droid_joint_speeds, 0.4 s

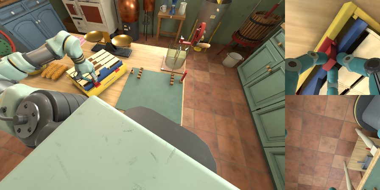R joints 128 87 -94 119 -145 164 52, 290 -459 1138, 0 0 -100, 0 100 0, 142, tips 0 -82 147, 71 41 147, -71 41 147. L joints 118 108 -119 124 -137 114 127, 246 521 927, 1 2 -100, -84 54 1, 16, tips 0 16 146, 15 -9 146, -13 -7 146. Torso joints 383. Base. Head 32 59. Camera 80 36 1402, 43 27 -86, 53 -85 0

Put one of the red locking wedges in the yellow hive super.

[0.00, 0.00, 0.00, 0.00, 0.00, 0.00, 0.00, 0.00, 0.000, 0.000, 0.000, 0.000, 0.000, 0.000, 0.000, 0.000, 0.000, 0.00, 0.00, 0.00, 0.00, 0.00, 0.00, 0.00, 0.84, 0.000, 0.014, 0.002, 0.014, -0.009, 0.004, -0.011, -0.005, 0.002, 0.000, 0.000, 0.000, 0.000, 0.00, 0.00]
